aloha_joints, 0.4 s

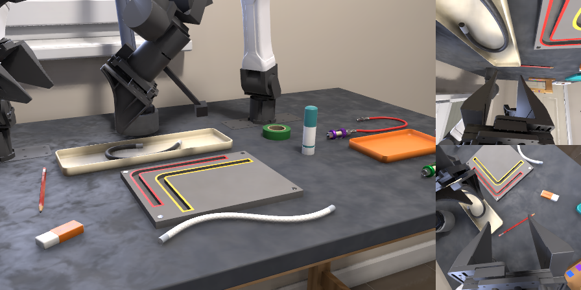R joints -19 -31 129 77 53 104, 258 -226 173, 26 54 -80, 86 -51 -6, 75. L joints 59 10 109 29 58 -44, 212 -81 84, -23 -66 -72, 93 -37 4, 44. Camera 1018 -276 337, -85 40 -34, 43 90 1
[1.032, 0.170, 1.905, 0.510, 1.005, -0.773, 0.58, -0.340, -0.537, 2.248, 1.343, 0.932, 1.809, 1.00]

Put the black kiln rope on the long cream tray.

[0.899, 0.059, 1.778, 0.829, 0.956, -0.899, 0.99, -0.340, -0.537, 2.248, 1.343, 0.932, 1.809, 1.00]
